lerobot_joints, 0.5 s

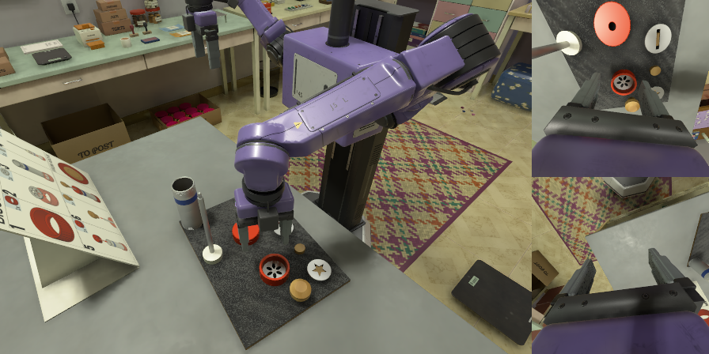R joints 154 39 60 104 99 118 -165, 396 -150 260, 0 0 -100, 0 100 0, 94. L joints 153 37 14 93 -19 -82 108, 519 360 88, 0 0 -100, -94 34 0, 68. Torso joints 584. Base. Camera 699 669 561, -39 -65 -66, -85 52 -1
{"right_j1.pos": 154.5, "right_j2.pos": 38.7, "right_j3.pos": 60.4, "right_j4.pos": 103.8, "right_j5.pos": 99.1, "right_j6.pos": 118.0, "right_j7.pos": -165.4, "right_grip.pos": 100, "left_j1.pos": 152.9, "left_j2.pos": 37.3, "left_j3.pos": 13.8, "left_j4.pos": 93.4, "left_j5.pos": -19.5, "left_j6.pos": -81.8, "left_j7.pos": 107.6, "left_grip.pos": 72, "t1.pos": 584.1, "forward.pos": 0.0, "left.pos": 0.0, "turn_left.pos": 0.0}

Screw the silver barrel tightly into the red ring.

{"right_j1.pos": 154.4, "right_j2.pos": 38.8, "right_j3.pos": 60.3, "right_j4.pos": 103.9, "right_j5.pos": 99.1, "right_j6.pos": 117.9, "right_j7.pos": -165.4, "right_grip.pos": 100, "left_j1.pos": 148.6, "left_j2.pos": 21.0, "left_j3.pos": 22.8, "left_j4.pos": 82.4, "left_j5.pos": -3.6, "left_j6.pos": -89.9, "left_j7.pos": 122.4, "left_grip.pos": 72, "t1.pos": 584.6, "forward.pos": 0.0, "left.pos": 0.0, "turn_left.pos": 0.0}
